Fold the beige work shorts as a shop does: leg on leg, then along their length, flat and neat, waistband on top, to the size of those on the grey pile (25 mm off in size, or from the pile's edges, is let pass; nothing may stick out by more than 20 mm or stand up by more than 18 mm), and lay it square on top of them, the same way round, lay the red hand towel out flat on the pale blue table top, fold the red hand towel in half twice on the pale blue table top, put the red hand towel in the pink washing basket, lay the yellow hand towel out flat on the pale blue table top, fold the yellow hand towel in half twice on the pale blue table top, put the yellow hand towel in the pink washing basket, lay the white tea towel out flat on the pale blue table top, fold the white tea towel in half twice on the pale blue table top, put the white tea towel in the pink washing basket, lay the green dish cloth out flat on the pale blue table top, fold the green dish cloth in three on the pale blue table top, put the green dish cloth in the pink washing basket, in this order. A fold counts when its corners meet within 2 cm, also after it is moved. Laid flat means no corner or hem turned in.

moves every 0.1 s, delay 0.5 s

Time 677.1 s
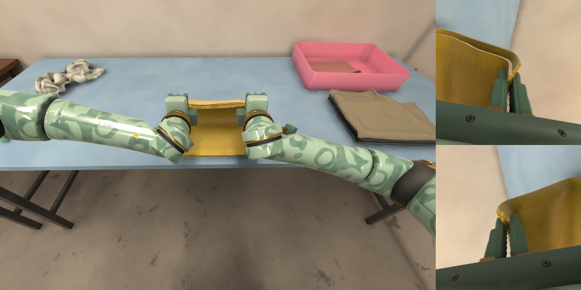C550 R521586361499529596500596471006e591578287 L475588360500529596500404529005e409544299 E500550

R500520484498500500500e502507493 L500520485498500501500
R500519484498500500500 L500519484
R501518483498500500500 L500519484498500500500
R501518483 L500519484e501512498
R500518483498500500500 L500518483498500500500
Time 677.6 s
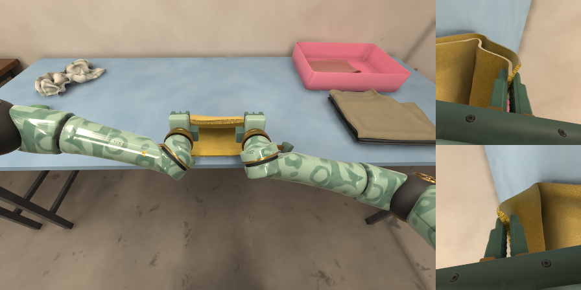C550 R521598355499532595500595468006e591583283 L475599355499532595500405532005e410552298 E500550

R500517483498500500500 L500517483497500500500
R500513486498500500500 L500514486
R500510489 L500510489498500500500
R500505494 L500505494
hold
